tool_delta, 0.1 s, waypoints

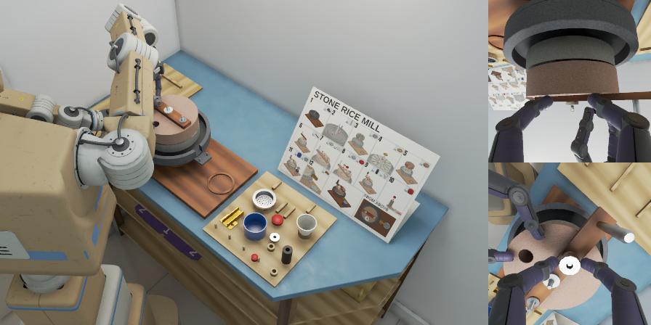R -271 1005 1106, 2 100 0, 11 0 99, 29, tips 0 -23 146, 0 22 146. L -297 1031 1032, 77 46 45, -51 0 86, 47, tips 0 33 146, 0 -31 146. Base. Camera 1229, 0 77 64, 100 0 0

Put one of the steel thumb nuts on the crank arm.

R499501500500500423502t500498500i500501500 L501500501500501500510t500506500i500496501 B500500500
